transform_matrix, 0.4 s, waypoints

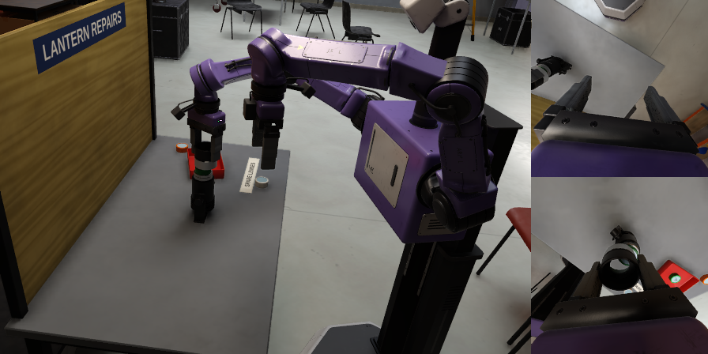R 568 -176 214, 0 1 -100, 66 -75 -1, 61. L 474 99 351, 0 -1 -100, 0 100 -1, 94. Base. Camera 677 949 782, -21 -85 -49, -98 20 8
right matrix: 0.750 0.661 -0.002 0.568 0.661 -0.750 0.007 -0.176 0.003 -0.006 -1.000 0.214; gripper: 0.061
left matrix: -1.000 0.000 -0.004 0.474 0.000 1.000 -0.006 0.099 0.004 -0.006 -1.000 0.351; gripper: 0.094
base: 0.000 0.000 0.000

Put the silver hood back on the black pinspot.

right matrix: 0.755 0.656 -0.001 0.573 0.656 -0.755 0.001 -0.195 0.000 -0.002 -1.000 0.190; gripper: 0.052
left matrix: -1.000 0.000 0.000 0.474 0.000 1.000 0.000 0.099 0.000 0.000 -1.000 0.351
base: 0.000 0.000 0.001
